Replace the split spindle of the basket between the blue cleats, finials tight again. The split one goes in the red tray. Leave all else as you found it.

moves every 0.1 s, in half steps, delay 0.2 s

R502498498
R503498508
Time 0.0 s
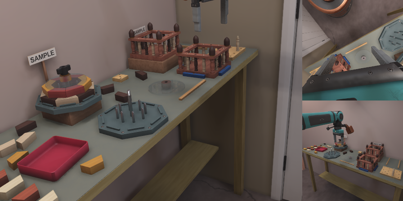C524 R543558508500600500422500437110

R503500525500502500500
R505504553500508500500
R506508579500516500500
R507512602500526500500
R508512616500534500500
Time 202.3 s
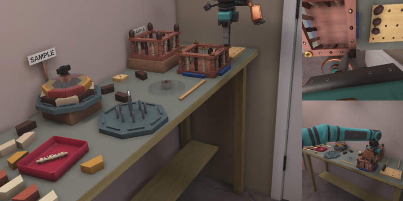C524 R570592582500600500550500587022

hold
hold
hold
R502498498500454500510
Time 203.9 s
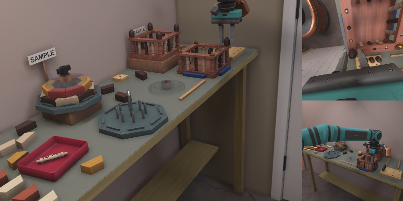C524 R570592582501600499408501539031

R502496498500362502500
R500498498500362500500
R500498498500364500500
R500498496500364500500
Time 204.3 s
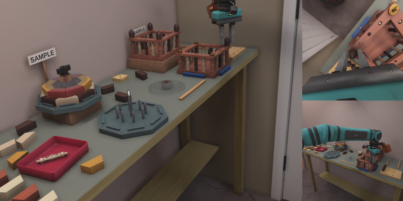C524 R570592582500600500410500457031

R502498498500362502500
R502498498500362502500
R502498498500362502500
R500498498500362500500
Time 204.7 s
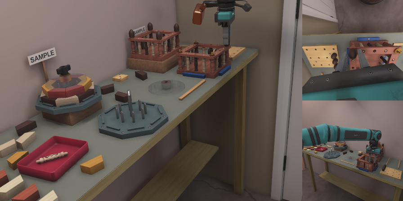C524 R570592582500600500471500404031

R500496498500362500500
R500496498500362500500
R500496498500362500500
R500498498500362500500
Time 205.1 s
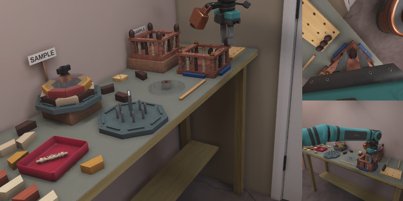C524 R570592582500600500552500415031

R500498498500362498500
R500498498500362498500
R500498498498370498500
R500498498498410500500
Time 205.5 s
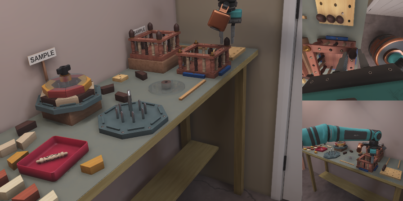C524 R570592582500600501598500482031

R500498498500454500500
hold
hold
hold
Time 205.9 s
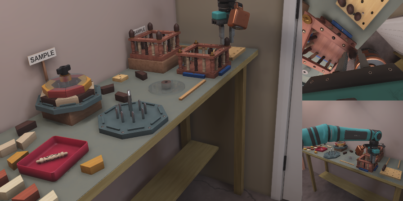C524 R570592582500600500595500532031

R500498498500548500469
R500498498500594500500
R500498498500630500500
R500498498500636500500
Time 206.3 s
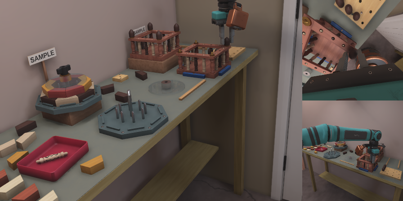C524 R570592582500600500598500519023

R502498498500638500500
R500498498500632500500
R500498498500594500500
hold
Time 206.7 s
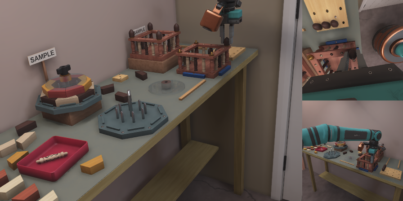C524 R570592582501600500587499450023

R500498498502516502500
hold
hold
R500500500500548500500
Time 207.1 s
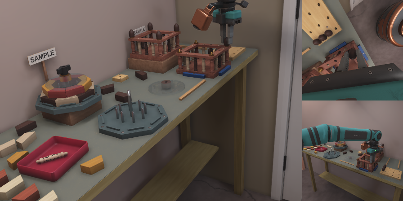C524 R570592582500600500560500420022

R500502500500594500500
R500502500500630500500
R500502500502630500500
R500502500502592500500
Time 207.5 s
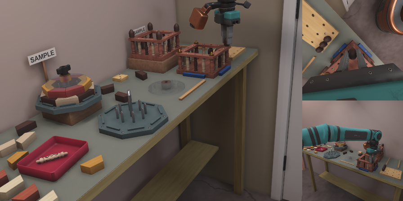C524 R570592582500600499531499405023

R500500498502548500500
R500500498
hold
hold
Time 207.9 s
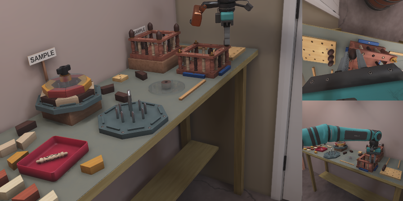C524 R570592582500600500481500402022

R500500498500502500516
hold
hold
hold
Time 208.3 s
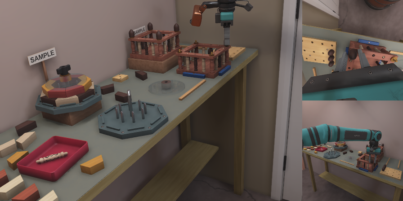C524 R570592582500600500480500402038

R500494498
R500482498
R500466500
R501448508500502500500
R503438521500506500500
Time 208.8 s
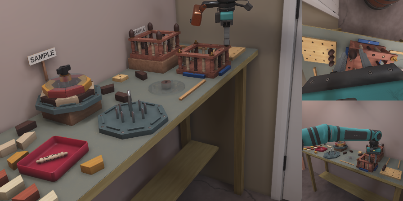C524 R570591582500600500480500402038

R506454551500518500500
R508480582500532500500
R511512606500544500500
R512534612500552500500
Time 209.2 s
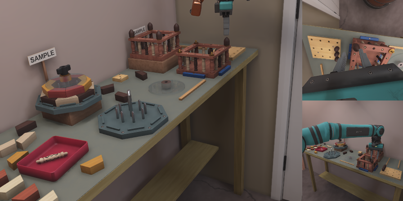C524 R570582588500600500474500403038

R511562590502554500500
R506582561502550500500
R504580529502536498500
R501564510502522498500
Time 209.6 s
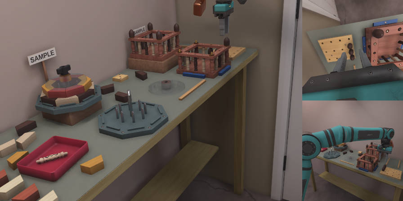C524 R572590606500600499446499416038

R500536500
R499516496
R500502496500500500500
hold
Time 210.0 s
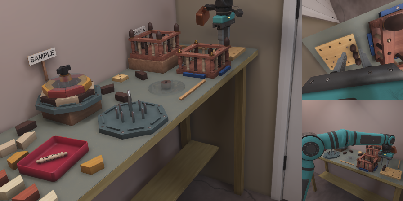C524 R572601608500600500435500424038

R500496498
hold
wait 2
R498508498
R498520498
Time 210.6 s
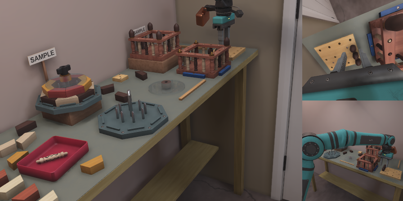C524 R572601608500600500435500424038

R498536498
R500544498
R500542498
R500532498
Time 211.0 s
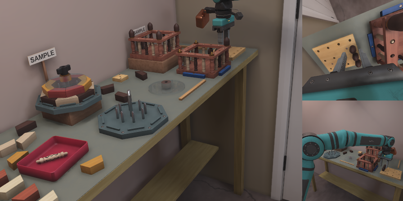C524 R572604608500600500435500424038

R500516496
R500506496
hold
hold
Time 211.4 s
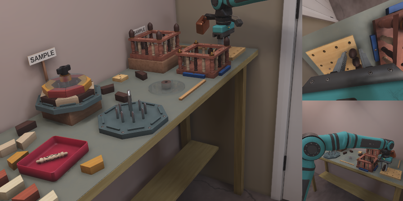C524 R572611608501600500435500424038

R500498498500500502462
hold
hold
R500496498
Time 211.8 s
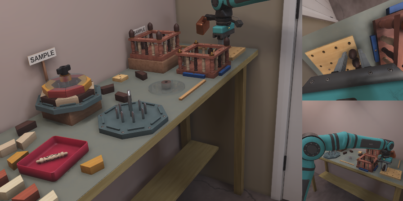C524 R572611608500600500435500424024

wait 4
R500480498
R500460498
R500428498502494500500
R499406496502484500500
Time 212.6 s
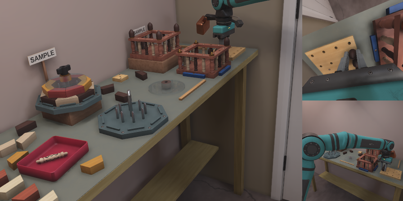C524 R572610608500600500435499424023

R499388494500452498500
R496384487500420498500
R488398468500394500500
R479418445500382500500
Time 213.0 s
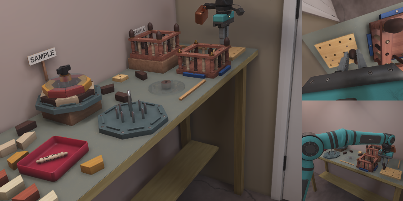C524 R572596608500600500443500418023

R470446422500378500500
R463472409500376500500
R460488400498376500500
R459496396498376500500
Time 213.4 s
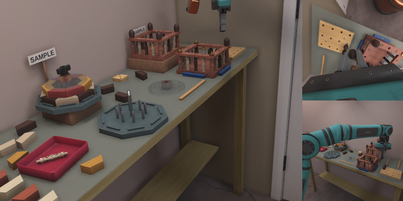C524 R569581601500600501507501400023

R459496396498376500500
R461496396498376500500
R460496398500376500500
R461496396500378500500
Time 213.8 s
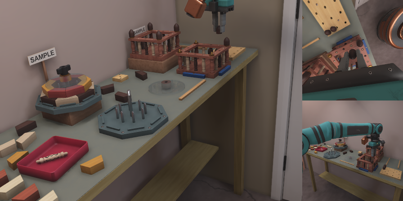C524 R562580583500600501574500433023

R460496398500386500500
R462496401498402500500
R468496417498432500500
R476498436498462500500
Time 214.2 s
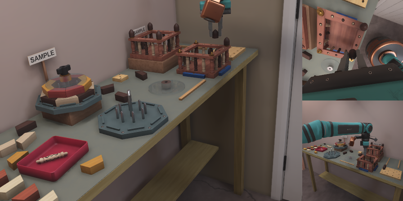C524 R555580566500600501600500500023

R486498464
R494498483500496500500
hold
hold
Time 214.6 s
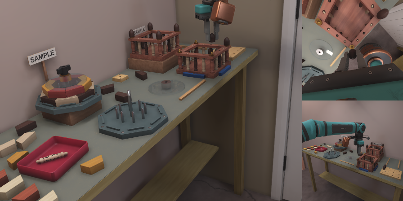C524 R550580554500600500595500531023

hold
R502510500
R500524500
R500540500
R500544500
